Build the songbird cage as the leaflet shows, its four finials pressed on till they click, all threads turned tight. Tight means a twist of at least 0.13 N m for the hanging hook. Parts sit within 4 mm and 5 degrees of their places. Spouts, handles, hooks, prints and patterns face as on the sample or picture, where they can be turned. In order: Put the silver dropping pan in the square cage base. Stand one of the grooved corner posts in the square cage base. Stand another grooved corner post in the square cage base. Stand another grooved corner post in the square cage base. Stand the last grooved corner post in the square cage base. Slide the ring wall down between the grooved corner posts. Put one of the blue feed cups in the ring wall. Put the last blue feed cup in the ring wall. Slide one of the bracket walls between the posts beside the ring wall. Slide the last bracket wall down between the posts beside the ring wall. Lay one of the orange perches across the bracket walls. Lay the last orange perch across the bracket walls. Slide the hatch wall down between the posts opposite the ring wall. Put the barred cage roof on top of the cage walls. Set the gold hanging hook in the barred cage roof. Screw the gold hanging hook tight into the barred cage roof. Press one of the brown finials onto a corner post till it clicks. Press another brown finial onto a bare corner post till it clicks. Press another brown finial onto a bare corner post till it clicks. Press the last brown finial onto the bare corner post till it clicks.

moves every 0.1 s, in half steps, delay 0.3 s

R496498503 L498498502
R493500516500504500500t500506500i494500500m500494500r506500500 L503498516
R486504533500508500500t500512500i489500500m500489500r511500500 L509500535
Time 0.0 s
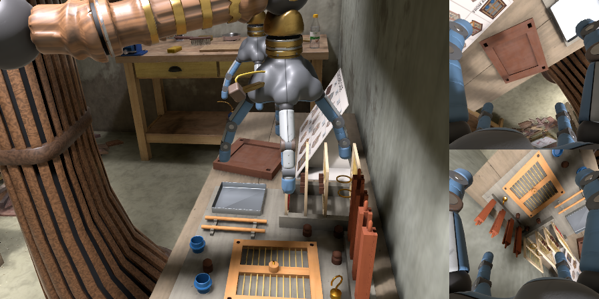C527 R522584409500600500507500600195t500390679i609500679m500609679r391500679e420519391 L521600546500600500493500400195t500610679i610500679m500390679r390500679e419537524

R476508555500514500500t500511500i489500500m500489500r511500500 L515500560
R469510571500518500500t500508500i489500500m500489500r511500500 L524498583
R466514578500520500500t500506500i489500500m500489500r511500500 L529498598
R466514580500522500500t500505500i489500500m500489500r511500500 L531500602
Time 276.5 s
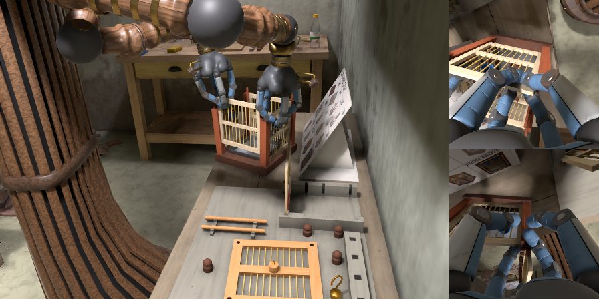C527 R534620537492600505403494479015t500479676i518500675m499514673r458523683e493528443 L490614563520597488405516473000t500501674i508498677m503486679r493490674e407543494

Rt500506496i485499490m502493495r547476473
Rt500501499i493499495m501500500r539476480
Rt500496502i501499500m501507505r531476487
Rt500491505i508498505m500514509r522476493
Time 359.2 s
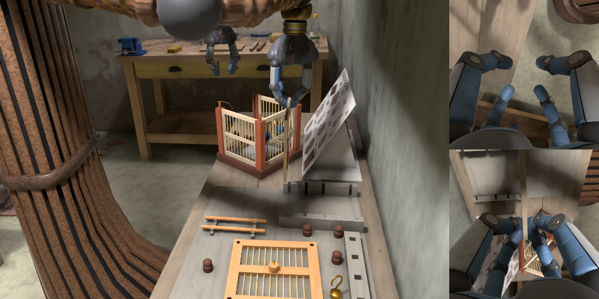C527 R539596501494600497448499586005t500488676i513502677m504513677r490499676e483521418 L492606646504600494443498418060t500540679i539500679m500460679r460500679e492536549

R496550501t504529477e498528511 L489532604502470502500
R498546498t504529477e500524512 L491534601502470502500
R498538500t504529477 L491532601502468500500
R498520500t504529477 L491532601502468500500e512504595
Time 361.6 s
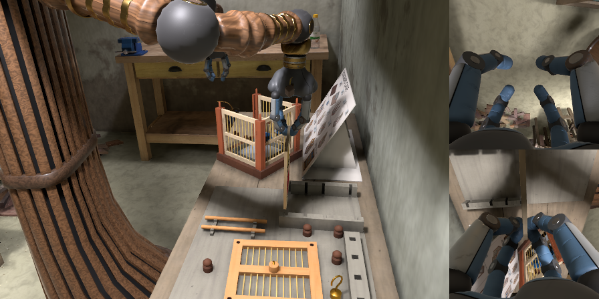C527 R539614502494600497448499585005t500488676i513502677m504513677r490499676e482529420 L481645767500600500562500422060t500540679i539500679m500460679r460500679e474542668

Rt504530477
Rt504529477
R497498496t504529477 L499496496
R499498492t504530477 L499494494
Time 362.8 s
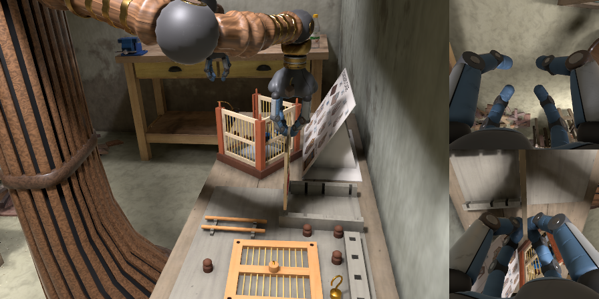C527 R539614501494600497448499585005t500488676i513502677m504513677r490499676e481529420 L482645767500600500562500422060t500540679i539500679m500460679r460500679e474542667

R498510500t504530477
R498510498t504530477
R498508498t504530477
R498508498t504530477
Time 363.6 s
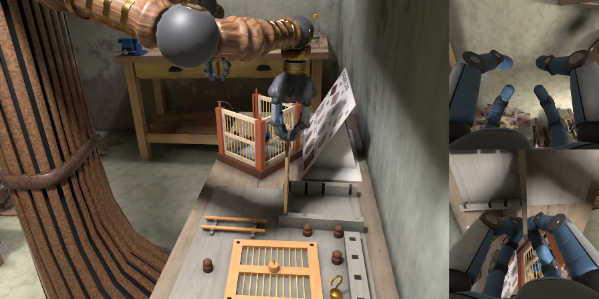C527 R539618501494600497447499585005t500488676i513502677m504513677r490499676e481531420 L482645767500600500562500422060t500540679i539500679m500460679r460500679e475542667

Rt504530477
Rt504530477
Rt504530476
R497498496t504530476
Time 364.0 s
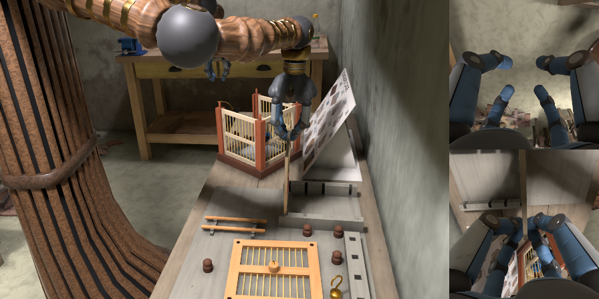C527 R539618502493600497447499585005t500488676i513502677m504513677r490499676e481531420 L482645767500600500562500422060t500540679i539500679m500460679r460500679e475542667

R497494496t504530476
R500490498500502498500t504530476
R500488498t504530476
R498496498498502500500t504530476
R498506498t504530476
R498510498500500500500t504530476
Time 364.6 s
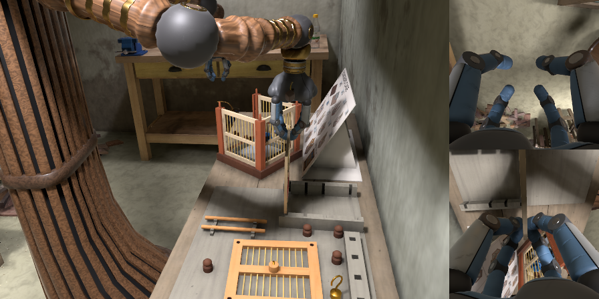C527 R539617501494600497448499585005t500488676i513502677m504513677r490499676e481531420 L482645767500600500562500422060t500540679i539500679m500460679r460500679e475542667

R498510498t504530476
R497510496t504530476
R498498498t504530476
Rt504530476i459480463
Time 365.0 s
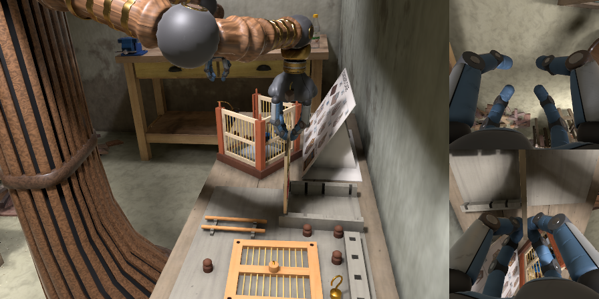C527 R539618501494600497448500585005t500488676i513502677m504513677r490499676e481532421 L482645767500600500562500422060t500540679i539500679m500460679r460500679e475542667

Rt504530476
Rt504530476
Rt504530476
Rt504530476
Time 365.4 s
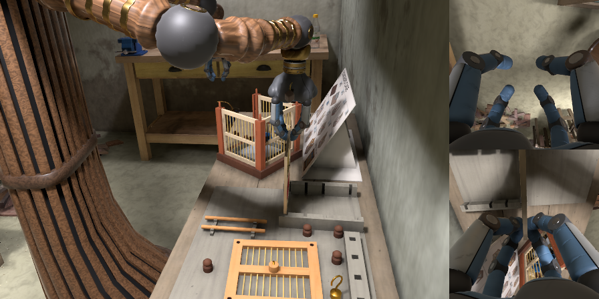C527 R539618501494600497448499585005t500488676i513502677m504513677r490499676e481532421 L482645767500600500562500422060t500540679i539500679m500460679r460500679e474543667

R497496496t504530476
R496492499500498500500t504530476
R496492499t504530476
R498500498t504530476
R498506498t504530476
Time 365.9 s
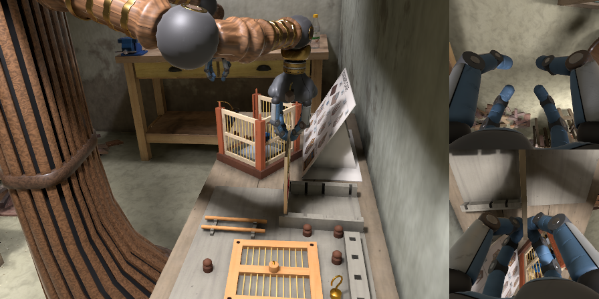C527 R539617501494600497448499585005t500488676i513502677m504513677r490499676e481532420 L482645767500600500562500422060t500540679i539500679m500460679r460500679e475542667

R498510498t504530476
R498510498t504530476
R498498498t504530476
Rt504530476r530519476
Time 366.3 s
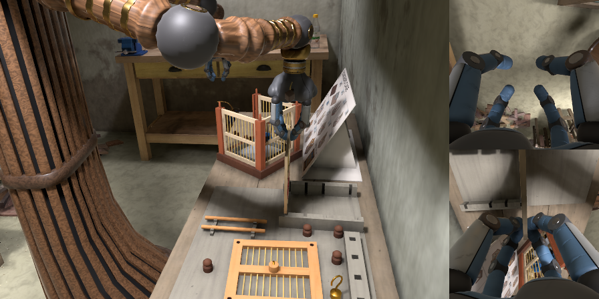C527 R539618502494600497447499585005t500488676i513502677m504513677r490499676e481532421 L482645767500600500562500422060t500540679i539500679m500460679r460500679e475542667

Rt504530476
Rt504530476
Rt504530476m485460466
Rt504530476
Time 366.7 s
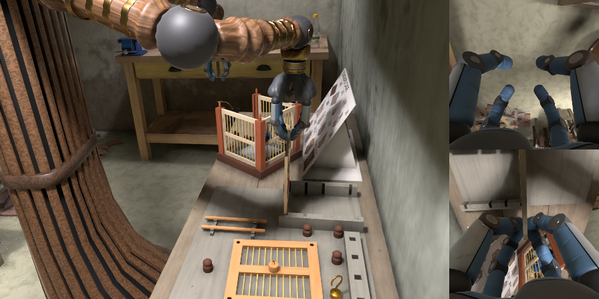C527 R539618502494600497447499585005t500488676i513502677m504513677r490499676e481532421 L482645767500600500562500422060t500540679i539500679m500460679r460500679e474543667

Rt504530476
R497500496t504530476
R497502496t504530476
Rt504530476
Rt505530476
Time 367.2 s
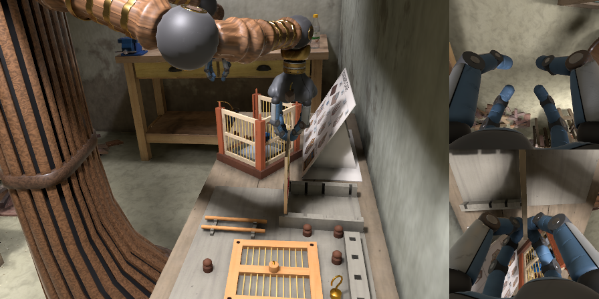C527 R539618501494600497447499585005t500488676i513502677m504513677r490499676e481532421 L482645767500600500562500422060t500540679i539500679m500460679r460500679e475542667

R498504498t505530476
Rt505530476
Rt505530476
Rt505530476
R498500498t505530476
R498496498500500498500t505530476
R498492498t505530476
R496492499500502498500t505530476
R496498499t505530476
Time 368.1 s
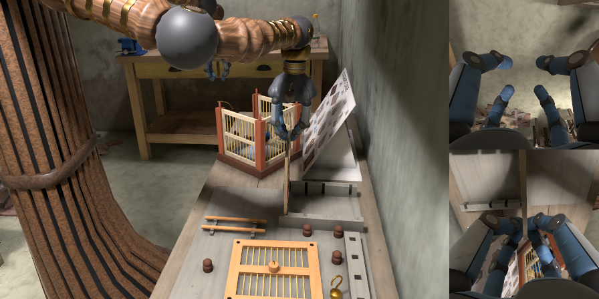C527 R539618501494600497447500585005t500488676i513502677m504513677r490499676e481532420 L482645767500600500562500422060t500540679i539500679m500460679r460500679e474543667

R498506498t505530476
R498510498t505530476
R498510498t505530476
R498508498t505530476
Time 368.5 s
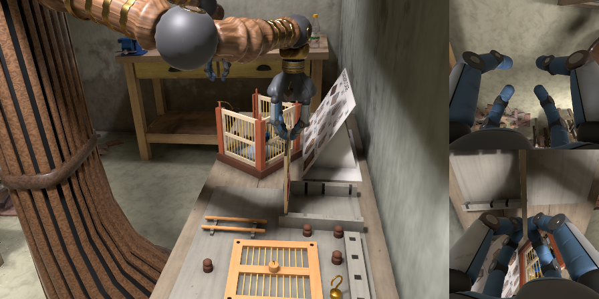C527 R539618501495600497448500585005t500488676i513502677m504513677r490499676e481532420 L482645767500600500562500422060t500540679i539500679m500460679r460500679e475542667

R497510496t505530476
R497512496t505530476
R497512496t505530476
R497494496t505529476
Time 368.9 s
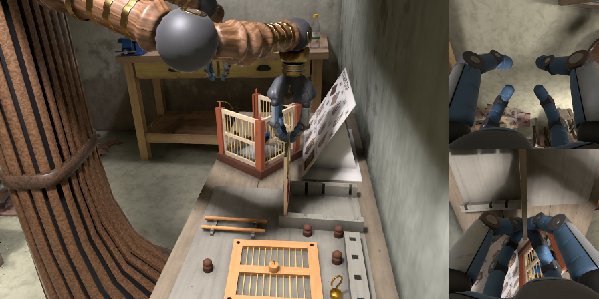C527 R539620502495600497448500585005t500488676i513502677m504513677r489499676e481533421 L482645767500600500562500422060t500540679i539500679m500460679r460500679e475542667

R497492494t505529477
Rt505530476
Rt505530477
Rt505530477
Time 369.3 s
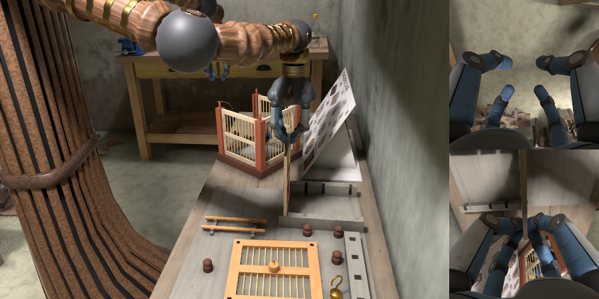C527 R539620501495600496448501585005t500488676i513502677m504513677r489499676e481533421 L482645767500600500562500422060t500540679i539500679m500460679r460500679e475542667

Rt505530477
R498496500t505530476
R498492500t505530476
R498492502500498500500t505530476
R499494506t505530476
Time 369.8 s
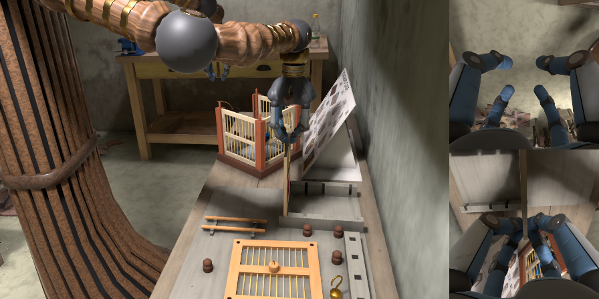C527 R539620501495600496448501585005t500488676i513502677m504513677r489499676e481534421 L482645767500600500562500422060t500540679i539500679m500460679r460500679e475542667

R500496508t505530476
R501498506504500499500t505530477
Rt505530477r531519475
R497500496506500499500t505529477
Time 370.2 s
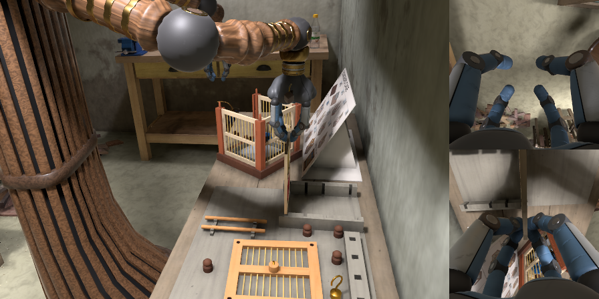C527 R539619503495600496447501585005t500488676i513502677m504513677r489499676e481533422 L482645767500600500562500422060t500540679i539500679m500460679r460500679e474542667

R497500494506500499500t505529477
R497502493506500499500t505529477
R496502491506500499500t505529477
R497504493506500499500t505529477
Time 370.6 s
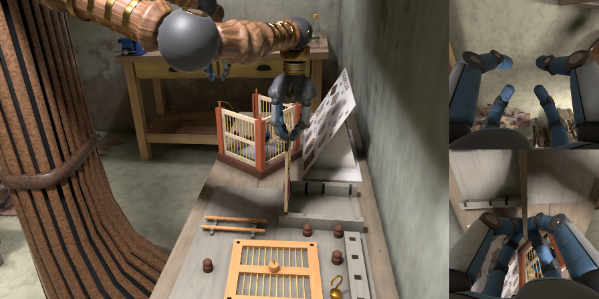C527 R540619503495600498447499585005t500488676i513502677m504513677r489499676e480534421 L482645767500600500562500422060t500540679i539500679m500460679r460500679e475542667

R497508494t505529477
R497510494504500499500t505529477
R497508496t505529477
R497508496t505529477i459479463
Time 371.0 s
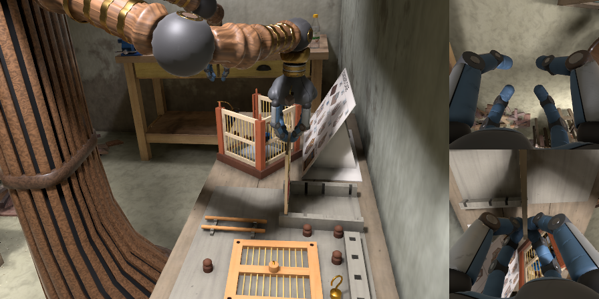C527 R539620502495600501447497585005t500488676i513502677m504513677r489499676e479535419 L482645767500600500562500422060t500540679i539500679m500460679r460500679e474542667

R497512496t505529477r531518475
R497496496t505529477
Rt505529477
Rt505529477m485460465
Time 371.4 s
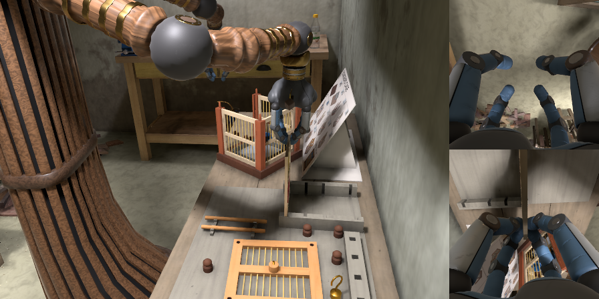C527 R539621502496600502447496585005t500489676i513502677m504513677r489499676e478536419 L481645767500600500562500422060t500540679i539500679m500460679r460500679e474542667

Rt505529477
Rt505529477
Rt505529477
R497496496t505529477
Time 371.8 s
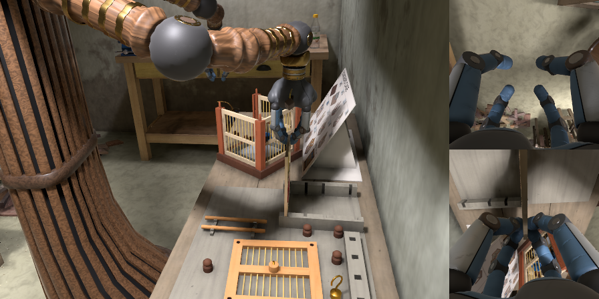C527 R539621501496600502447496585005t500489676i513502677m504513677r489499676e478536418 L482645767500600500562500422060t500540679i539500679m500460679r460500679e475542667

R497486496t505529477
R497476496504500499500t505529477
R497476496512500498500t505529477
R499484494516502497500t505529477
R499494494510502498500t505529477
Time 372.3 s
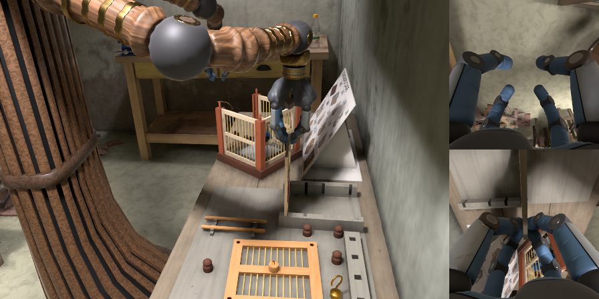C527 R539618501496600503447495585005t500488676i513502677m504513677r489499676e477535417 L482645767500600500562500422060t500540679i539500679m500460679r460500679e475542667

Rt505529477
Rt505529477
Rt505529477
Rt505529477
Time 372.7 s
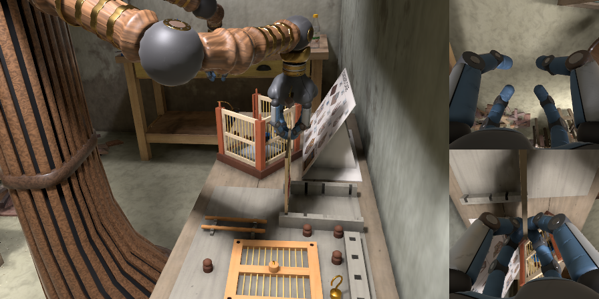C527 R539616501497599510448490585005t500488676i514502677m504513677r489499676e474537414 L481645767500600500562500422060t500540679i539500679m500460679r460500679e474542667

Rt505529477
R496496499t505529477r531518474
R496494501498500500500t505529477
R496494501494498501500t505529477
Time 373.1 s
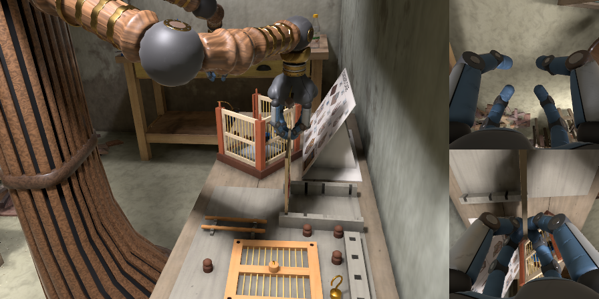C527 R540616501497599510448490585005t500488676i514502677m504513677r489499676e474537414 L482645767500600500562500422060t500540679i539500679m500460679r460500679e474542667

R498498498494500501500t505529478
R497502496494500501500t505529478
R497502496t505529478
R498500498498500500500t505529477
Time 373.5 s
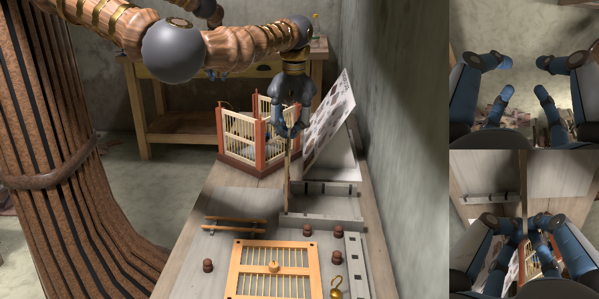C527 R539616501497600507447492585005t500488676i514502677m504513677r489499676e476536415 L482645767500600500562500422060t500540679i539500679m500460679r460500679e474542667

Rt505529477
Rt505529477
Rt505529477
Rt505529477
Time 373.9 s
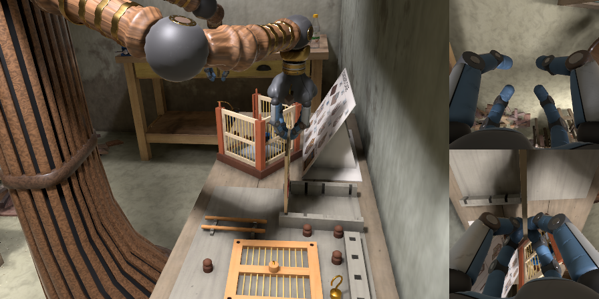C527 R539616501496600505447493585005t500488676i514502677m504513677r489499676e476536416 L482645767500600500562500422060t500540679i539500679m500460679r460500679e475542667

R498500498t505529477
Rt505529477
R497502496t505529477
R499502496t505529477
R498504498t505529477
R498504498t505529478
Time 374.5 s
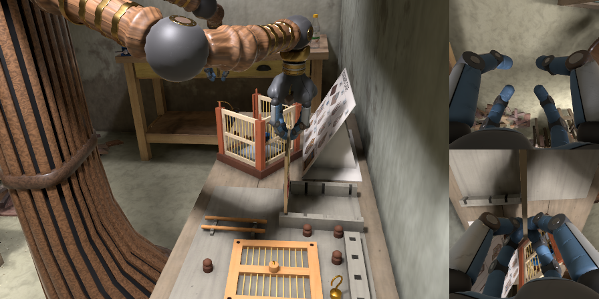C527 R539617501496600505447493585005t500488676i514502677m504513677r489499676e476536416 L482645767500600500562500422060t500540679i539500679m500460679r460500679e474542667

R498506498t505529478
R498508498t505529478
R498498498t505529478
Rt505529478m484460465
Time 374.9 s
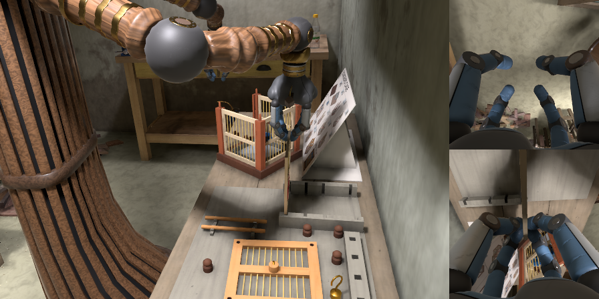C527 R539618501496600505447493585005t500488676i513502677m504513677r489499676e476536416 L482645767500600500562500422060t500540679i539500679m500460679r460500679e474542667

Rt505529477
Rt505529477
Rt505529478
Rt505529478
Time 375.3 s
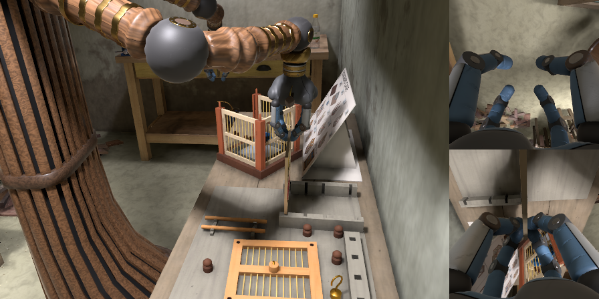C527 R539618501496600505447493585005t500488676i513502677m504513677r489499676e476536416 L482645767500600500562500422060t500540679i539500679m500460679r460500679e474543667

Rt505529478
R498496498t505529478
R498494498t505529478
R498494498t505529478
Rt505529478r531517474
Rt505529478
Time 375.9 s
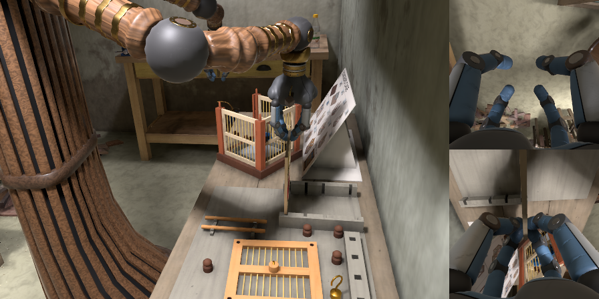C527 R539617501496600505447493585005t500488676i514502677m504513677r489499676e476536416 L482645767500600500562500422060t500540679i539500679m500460679r460500679e474542667

Rt505529478
Rt505529478
Rt505529478
Rt505529478
Rt505529478
Rt505529478
R500500498500502500500t505529478
R499504496t505529478
R498506498t505529478
R498506498t505529478
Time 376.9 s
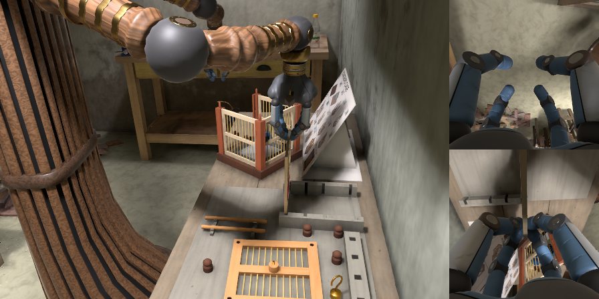C527 R540617501496600505448493585005t500488676i514502677m504513677r489499676e476536416 L482645767500600500562500422060t500540679i539500679m500460679r460500679e474542667

R498506498t505529478
R497506496t505528478
R497506496t505528478
R497508496t505528478
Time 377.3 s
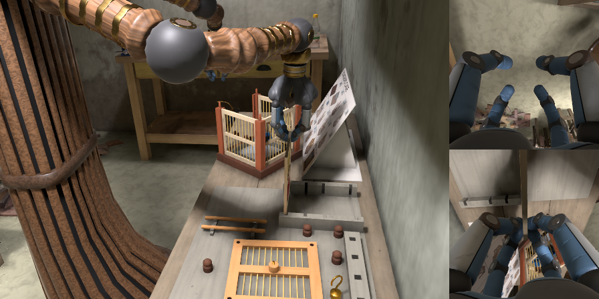C527 R540619501496600505448493585005t500488676i513502677m504513677r489499676e476537417 L482645767500600500562500422060t500540679i539500679m500460679r460500679e474542667

R498498498t505528478
R497496496500500500500t505528478
Rt505528478
R498498498t505528478
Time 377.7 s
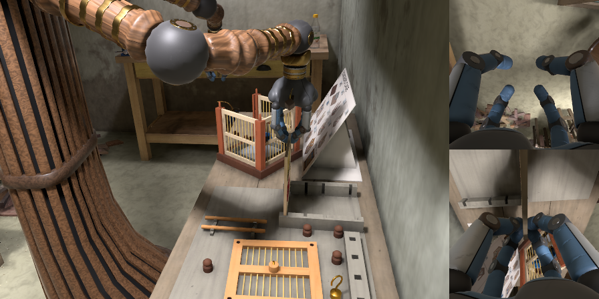C527 R540619501496600505448494585005t500488676i513502677m504513677r489499676e476537417 L482645767500600500562500422060t500540679i539500679m500460679r460500679e475542667

Rt505528478
Rt505528478r532517474
Rt505528478
Rt505528478
Rt505528478
Rt505528478
R498500498502498500500t505528478
Rt505528478
R498498498500498500500t505528478
Rt505528478
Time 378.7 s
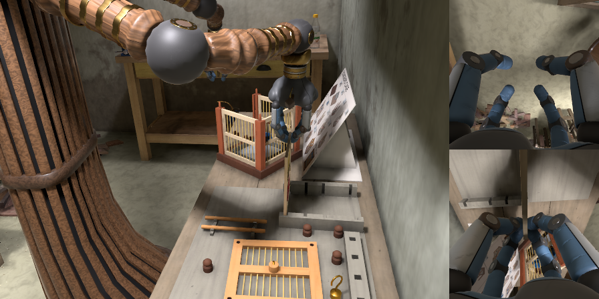C527 R540619501496600505447493585005t500488676i513502677m504513677r489499676e476537417 L482645767500600500562500422060t500540679i539500679m500460679r460500679e474542667

Rt505528478
Rt505528478
Rt505528478
Rt505528478
Rt505528479
R498498498502498500500t505528479
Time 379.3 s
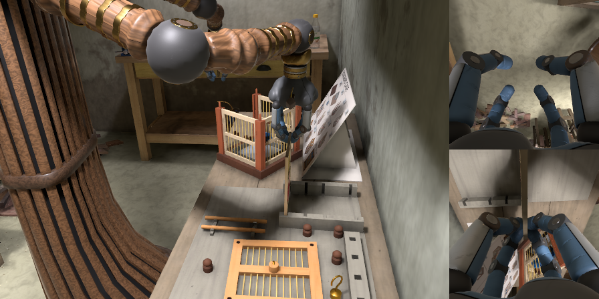C527 R540619501496600505447494584005t500488676i513502677m504513677r489499676e477537417 L482645767500600500562500422060t500540679i539500679m500460679r460500679e474542667

Rt505528479
Rt505528479
R498498500500498500500t505528479
Rt505528479
Rt505528479
Rt505528479
